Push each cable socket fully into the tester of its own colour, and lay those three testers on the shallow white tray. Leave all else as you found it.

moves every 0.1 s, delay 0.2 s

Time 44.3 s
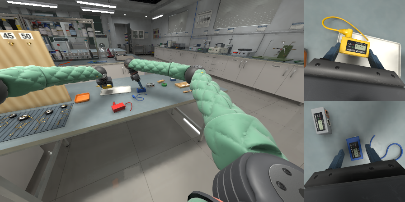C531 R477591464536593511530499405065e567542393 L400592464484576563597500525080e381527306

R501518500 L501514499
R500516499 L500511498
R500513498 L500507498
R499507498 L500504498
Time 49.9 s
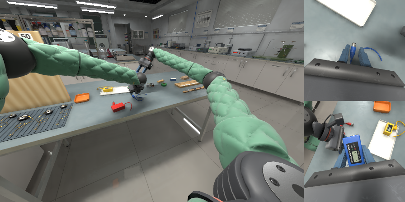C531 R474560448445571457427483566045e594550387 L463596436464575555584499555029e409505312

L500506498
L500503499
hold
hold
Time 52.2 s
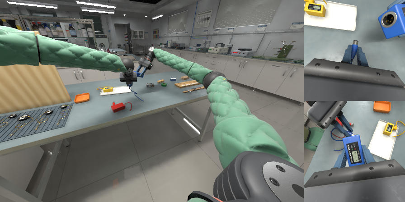C531 R474560448445571457427483566045e594550387 L459573430492579560600503509017e388497299

L490478485505532500500
L491480485506530500500
L491481487506527500500
L493485490505521500500
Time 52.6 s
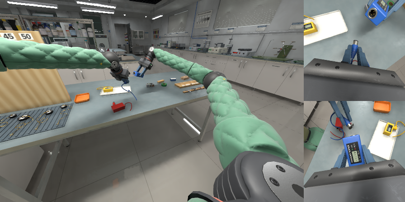C531 R474560448445571457427483566045e594550387 L455564424519577560593505464017e369505290

L496490493504514499500
L499495495
L500497497501502500500
L500498498
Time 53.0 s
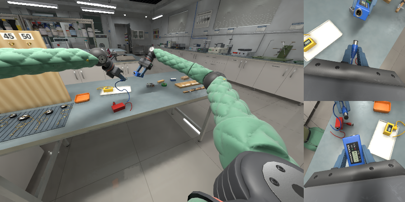C531 R474560448445571457427483566045e595550387 L453559421538573557578509438017e358516285

hold
hold
hold
hold
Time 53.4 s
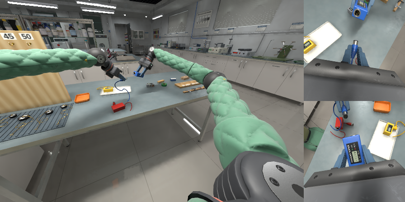C531 R474560448445571457427483566045e594550387 L452558420539573557576509436017e357516285

hold
R500498498499502498500 L499497501501501503500
R499498497498504495500 L498496505502503506500
R499499496497507492500 L498495511504506512500
R498499496496509489500 L497495516505509516500
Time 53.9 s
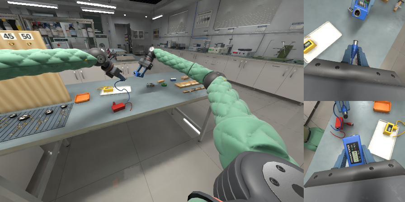C531 R474560448445572457427484567045e594550387 L452558421538573557576510436017e358516285

R497499496494511486500 L499494521507513520500
R496499495493512485500 L501494525509516521500
R496499494493512486500 L505494526511518520500
R497498495494511488500 L506495524511518517500
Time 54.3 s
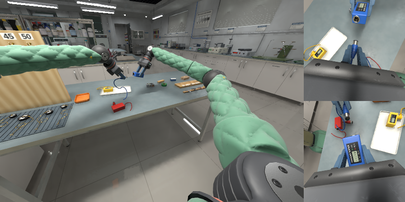C531 R473560447451577458435499576045e593547388 L451557427530576558563530428017e364514290

R497498496495508491500 L506495518509514512500
R498498496497505494500 L505496510506510507500e512509513
R499498497499503497500 L502497504503505504500e508507508
hold
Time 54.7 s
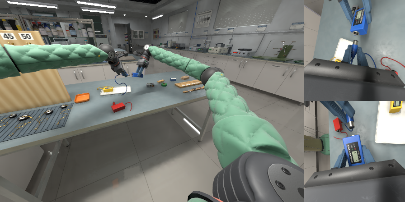C531 R472561446459581458449517584045e589543388 L454556438526575561534552422017e371515296

hold
hold
hold
hold
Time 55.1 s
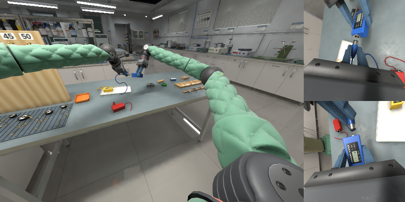C531 R472561446460581458451520585045e589543388 L454555439526574562529556422017e372514297

L500498498
hold
L502498499501500500500
L505499500
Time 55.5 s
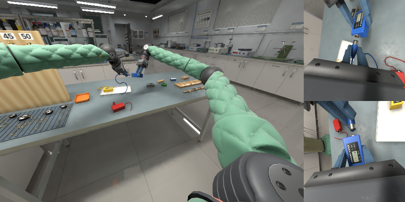C531 R472561446460581458451520585045e589543388 L454555439526574562529555422017e372514297

L506500501
L506500501
L505500501
L505499501501501500500
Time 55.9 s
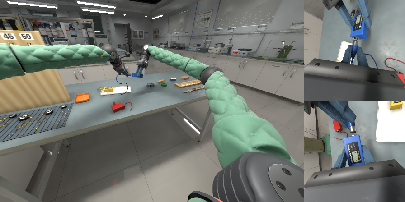C531 R472561446460581458451520585045e589543388 L456556440526574563529556422017e373514298

R499498498 L504499501
L504499500
L503499500
R499497498
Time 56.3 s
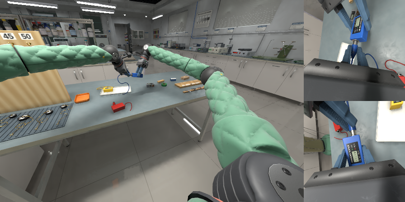C531 R472561446460581458451520585045e589543388 L458556441526573563528557422017e375515299

hold
hold
R497497497499500501500 L505499500
L508500502
R496498496 L509501503500501499500
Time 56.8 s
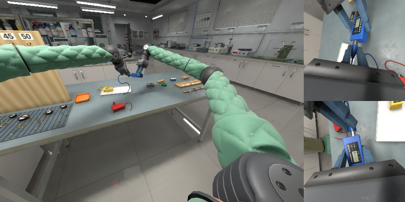C531 R472561446460582458452520585045e589543388 L458556441526573563528557422017e375515299

L509501503
R494497494499499502500 L508501502
R494497494
L506500501501501498500
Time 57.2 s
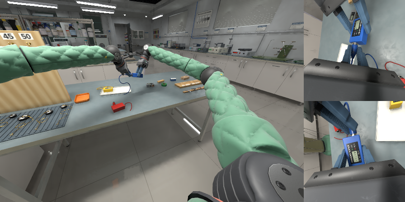C531 R472561446459581458452520585045e589543388 L460557442526574562528556422017e377515300

hold
hold
L505500500
R496497496500499501500 L503499499501500499500
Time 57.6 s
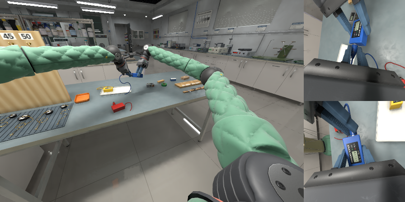C531 R472561446459581458452520585045e589543388 L460557443526574562528556422017e377515301

R498497497500499500500 L501498498501500500500
R500497498 L500497497
R501497499500500500500 L499497497500500500500
hold
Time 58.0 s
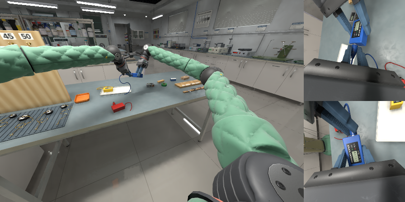C531 R472561446460581458451520585045e589543388 L460557442526573563528557423017e377515300

hold
R500498499 L500498498500500500516
hold
L500498498
L500498497
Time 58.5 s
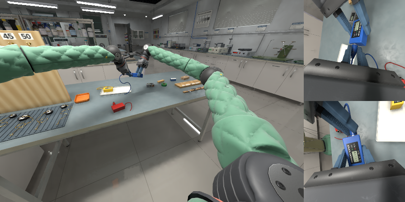C531 R472561446460581457451520585045e588543388 L460557442526573563528557423017e377515300

L498494494
R499498498501499501500 L495488489
R497498499503496502500e491499502 L490484479499500499500
R495498500507492504500 L488487469498499497500
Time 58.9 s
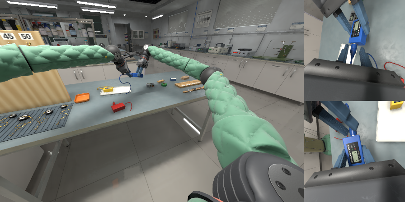C531 R472561446460581458451520585045e588543388 L460556441526573563528557423033e377514300

R491498503513485507500 L486500461496497493500e474505482
R489500505517479509500 L487517456494496490527e470512481
R487501507520474510500 L487534453492495488500
R486501508522472510500 L487543451491494486500
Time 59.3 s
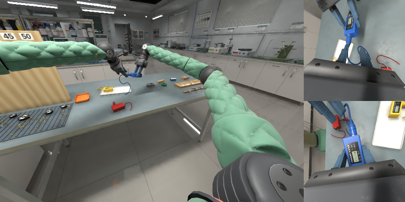C531 R469561447460584462437505577045e587542389 L455554428529574561534551421033e368511292

R485501508523471509500 L488547450490494486500
R485499507523470508500 L488546449490494486500
R485499506522469507500 L490543451490494487500
R486500507523468506500e481502504 L490540455490494488500e474531479
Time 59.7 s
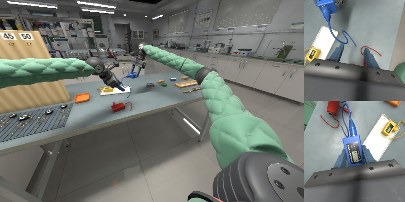C531 R464562451461588473413475543045e583544390 L450571409538575555549534420060e352520280

R486500508522469505500e482500504 L493530466492496491500e483525486
R486499508522469504500e481501504 L495519477495498494500e489518491
R486500508521469503500e480502504 L498509488e496514499
R485500507521468502500e480503504
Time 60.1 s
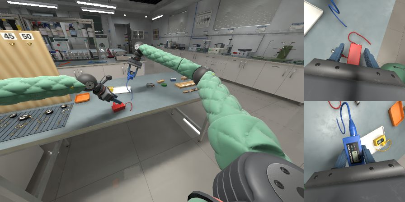C531 R458563455464592485408462490045e579544391 L447586393545574549559516421060e341529270

R485499507521468501500e481502503
R485499507521467499500e480501503
R486499507521468498500e481501503
R485499507521468497500e480500503
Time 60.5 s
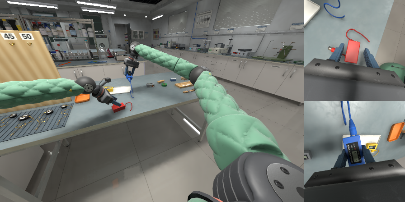C531 R452564458466594497426471440045e574543392 L446588391546574548559514421060e339531269

R485500507521467496500e479500503
R485498508520467495500 L499498499
R486499507520467493500 L499498499500499500500
R486499507519468492500
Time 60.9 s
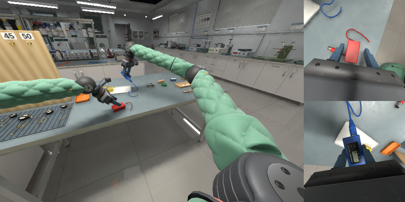C531 R445564462469594510463497407045e569542393 L447588391546574548559514421060e340531269

R485499507519468491500 L501498498500500500500
R486498507519468491500e480498502
R486498507518468490500e480495501
R486498507518468488500
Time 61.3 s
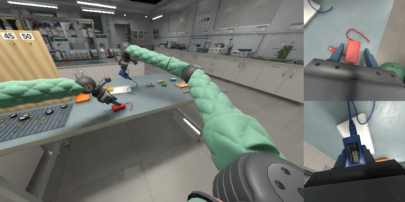C531 R440565466472594522510525404045e564541393 L447588391546575548559514421060e340531269

R486499507518469487500
R486499507517469486500
R486498507517469485500
R486498507517470484500e477494500
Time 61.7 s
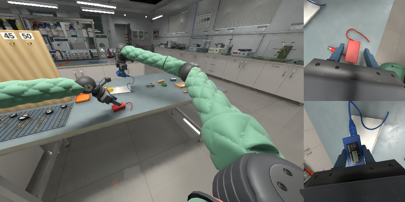C531 R434565470476591534557541429045e559538393 L447588391546575548559514421060e340531269

R486498507516470483500
R485497506516470482500
R485499507516470480500
R486500506515471480500
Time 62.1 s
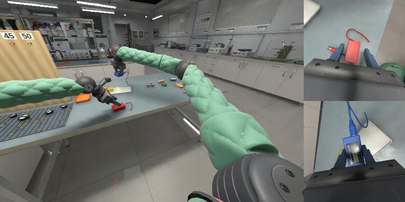C531 R428565473480587544589535471045e553535393 L447588391546575548559514421060e340531269

R488504503511474481500e476497499
R492511499507479483500
R496524491501485487500
R500538484495491491500
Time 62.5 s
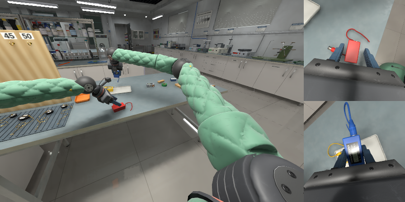C531 R423568476484583553599510514045e547533392 L447588391546575548559514421060e340531269

R504546481490496495500
R504543480489499497500e491522503
R504533483490500497500
R502521487493500498500
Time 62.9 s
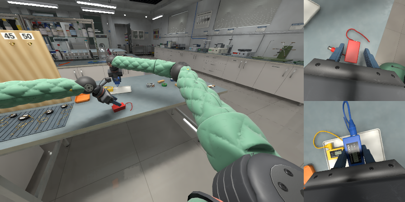C531 R423584470488589544597500525045e545538393 L447588391546575548559514421060e340531269

R501508493
R501502496
hold
hold
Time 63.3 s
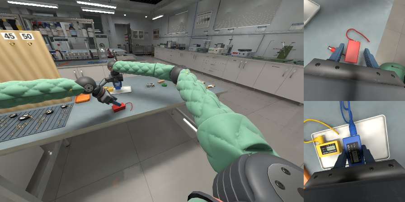C531 R424593466490593537597500525045e546542394 L447588391546575548559514421060e340531269

hold
R499505499 L498507500499500498500
R499512499500500499500 L497516501499501497500
R499517499 L497521502499501497500
R500514499 L498518502
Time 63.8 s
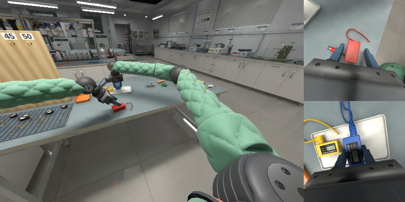C531 R424593466490593537597500525045e545542394 L447589391547574548559513421060e340532269

R501509499 L499514500
R501504498 L500510499
R500502498 L500506498
L500503499
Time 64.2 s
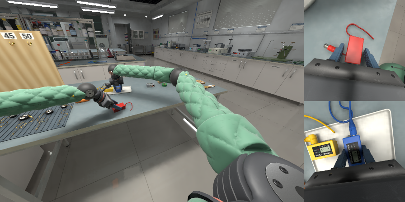C531 R424600466491593536597500525045e545546394 L446598392549574546559511420060e339539270

hold
hold
R500500499500500500510 L500498499500500500460
L500498498500500500460
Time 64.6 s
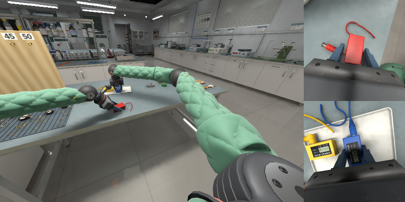C531 R424601466491593536597500525045e545546394 L446600393549574546559511420060e339540270

L500499498500500500460
L500499499500500500460
L500498499500500500490
L500498499500500500490
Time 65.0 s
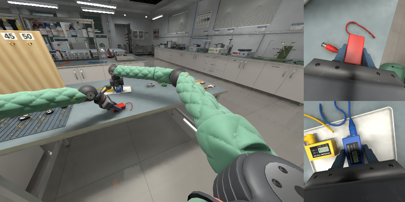C531 R424602467491593536597500525055e545546394 L446600392549574546559511420044e339540270

L500499499500500501490
hold
hold
hold
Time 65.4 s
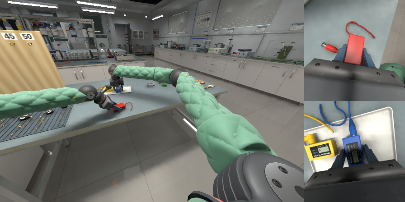C531 R424602467491593536597500525055e545546394 L446600393549574546559511420045e339540271

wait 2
R500491498 L500491498
R500482497e491495499 L498482497500500499500
R501468491501499500500e494488499 L492470493499503498500
R502459481502499500500e502485498 L484462487498506495500
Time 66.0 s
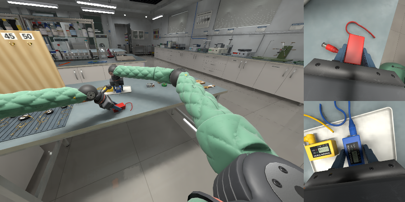C531 R424601466491593536597500525055e545546394 L446599392549574546559511420045e339539270

R504457465503498501500e513485498 L471460477496512492500
R506459450504497501474e520485498 L458462469493516488500
R508470440504496502500e525489498 L450465464492519485500
R509482435504496502500 L447469462492521484500
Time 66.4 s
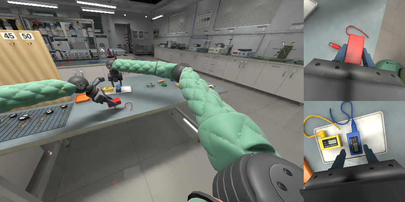C531 R425586459489592538596500527055e550538393 L439585387557572539552505415045e334541263

R511497432504496501500 L444472461492522484500
R510510432505495501500 L445474461492521483500e492528484
R509523435504495501500e513508500 L448477462493520484500
R509529440504496501500 L451479465494519485500
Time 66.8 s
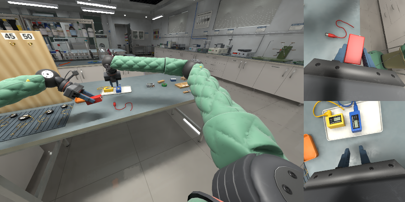C531 R429578433485588544595500532029e563534393 L417572373578561512525486404045e326555250

R507525455503498501500 L462485473495514488500
R505520469501498501500 L474491482496510492500
R502509485 L489495491498505496500
R502503494
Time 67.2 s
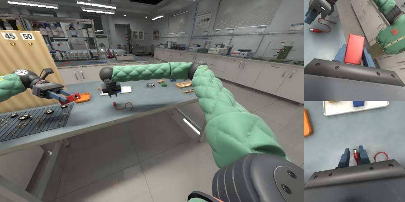C531 R432588410481585549593499538029e569536393 L398564359589543487498476403045e324561244

R501499499500500500500
hold
hold
hold
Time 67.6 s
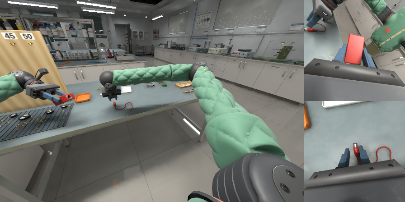C531 R433591406480585549592500538029e570538393 L395563357590540482492474404045e324563243

R501499499 L501499500
hold
R501499500 L501499500
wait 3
R501507499500501500500
R501515498500502500500
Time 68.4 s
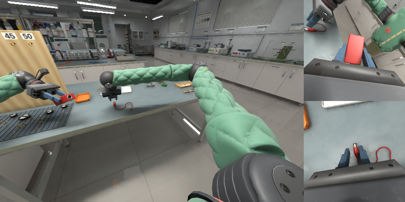C531 R433591406480585549592500538029e570538393 L395563357590540482492474404045e324563244

R501520498500502500500
R501518499
R501514499
R500510499
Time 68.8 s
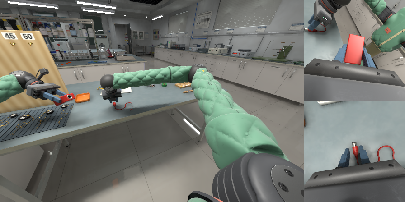C531 R433597406481585549593500537029e569540393 L395563357590540482492474404045e324563244

R500507499
hold
R501500499
R501499499500500500471
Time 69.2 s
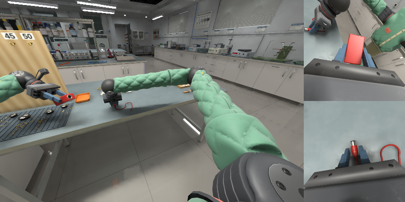C531 R433602406481585549593500536029e569543394 L395563357590540482492474404045e324563244

hold
hold
hold
hold
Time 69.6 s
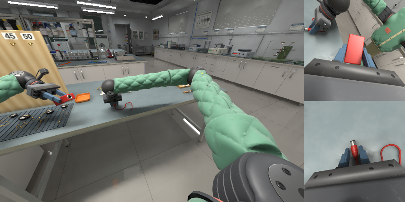C531 R433602406481585549593500536019e569543394 L395563357590540482492474404045e324563244

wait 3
R500492500
R500484500e496494500
R500472499e496487499
R500462497501499500500
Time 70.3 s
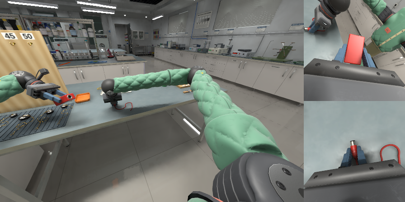C531 R433601406481585549593500536018e569543393 L395563357590540482492474404045e324563244

R499458493501495500500
R497461488501490500500 L501498499
R494469481502483501500
R491475474503476502500
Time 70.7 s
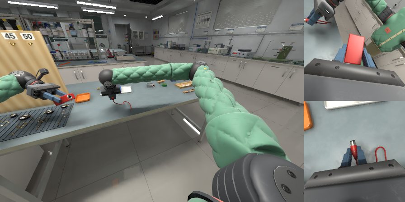C531 R433586405479584549591499541018e570536393 L395563357590540482492474404045e324563244

R490480469505471502500e510498498
R489481466507469503500
R488482464509469503500
R489484465510470504500
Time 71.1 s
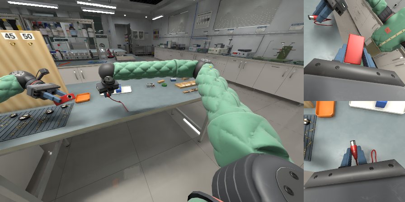C531 R429577394460581543571498570018e574533391 L395563357590540482492474404045e324563244

R489483465512470505500
R489482465513471506500
R490483467513473506500
R491485470512477506500e505504500
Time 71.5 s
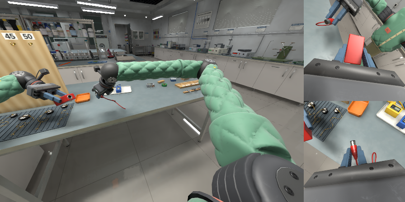C531 R424570379439572534536487592018e579534390 L395563357590540482492474404045e324563244

R493488478510483505500e502502500
R496492485507488503500
R498496492
hold
